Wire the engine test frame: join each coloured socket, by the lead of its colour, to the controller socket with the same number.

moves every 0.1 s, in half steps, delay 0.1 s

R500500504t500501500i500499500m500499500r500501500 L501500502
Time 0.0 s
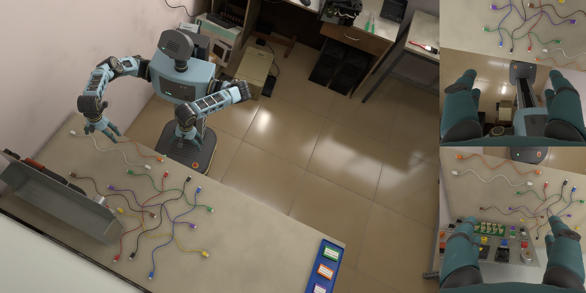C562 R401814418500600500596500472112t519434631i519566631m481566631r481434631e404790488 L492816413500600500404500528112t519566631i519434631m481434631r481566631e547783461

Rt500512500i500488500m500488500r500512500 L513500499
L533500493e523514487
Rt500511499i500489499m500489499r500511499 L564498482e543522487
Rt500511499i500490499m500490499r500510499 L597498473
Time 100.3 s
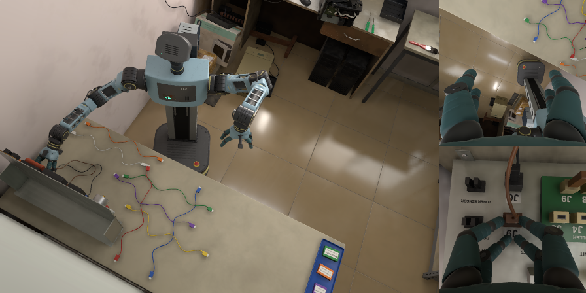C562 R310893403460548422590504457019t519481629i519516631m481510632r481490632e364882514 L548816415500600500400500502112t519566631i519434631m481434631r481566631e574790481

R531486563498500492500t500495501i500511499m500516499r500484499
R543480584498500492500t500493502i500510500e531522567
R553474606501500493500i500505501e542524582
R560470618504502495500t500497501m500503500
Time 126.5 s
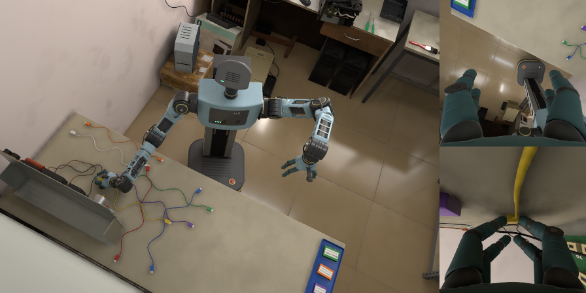C562 R373924409427558536455500410017t518484631i519516631m481508631r481490631e447891458 L615816382500600500400500502112t519566631i519434631m481434631r481566631e641790448

R501498502m500497500r500505500
Rt500507498i500489496m500490495r500511495
R501496502t500522489i500466481m500469478r500531478
R503488501t500533478i500454462m500457457r500543457
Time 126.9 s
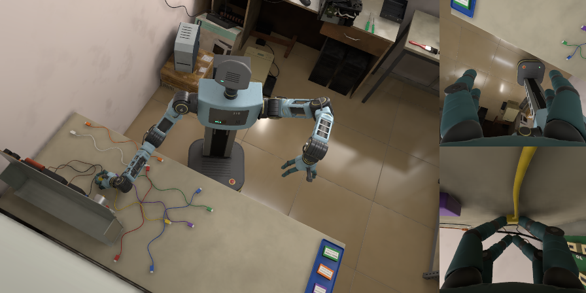C562 R373924409427558536456500410013t518485630i519515630m481505631r481494631e447891458 L615816382500600500400500502112t519566631i519434631m481434631r481566631e641790448

R506478499t500527483i500460470m500462466r500538467
R510462497t500521490i500466479m500468476r500531477
R511450496t500515494i500472485m500474483r500525484
R511448496
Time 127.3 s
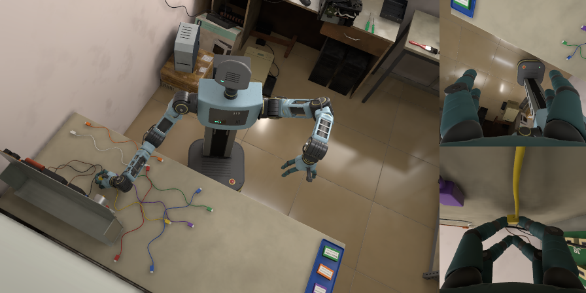C562 R374920408427558536456500410011t518487629i519514630m481504630r481495630e447891458 L615816382500600500400500502112t519566631i519434631m481434631r481566631e641790448

R510456497t500516493r500525483
R506472499t500517492i500473485
hold
hold
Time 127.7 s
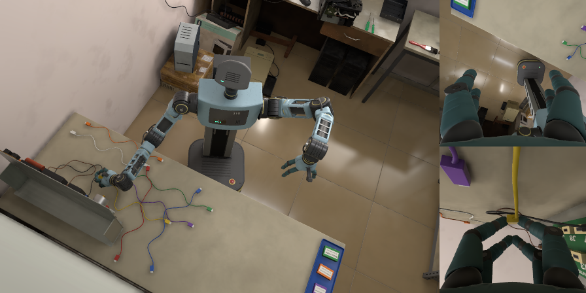C562 R376914408427558536456500410012t518486630i519514630m481504630r481494630e446891458 L615816382500600500400500502112t519566631i519434631m481434631r481566631e641790448

hold
hold
R498492513501490502500
R493484525501478502500
R486474545501460502500
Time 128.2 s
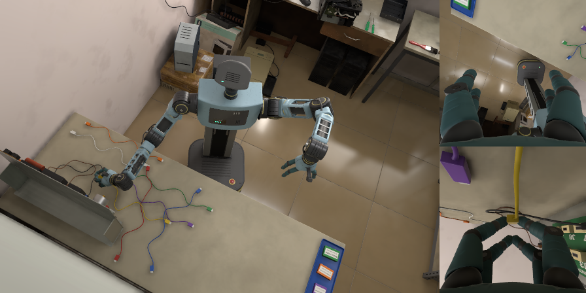C562 R375913408426557534458500409012t518486630i519514630m481504630r481494630e446891459 L615816382500600500400500502112t519566631i519434631m481434631r481566631e641790448

R481466556501444502500
R473460561502434503500
R466458558500430504500
R455458546501428506500
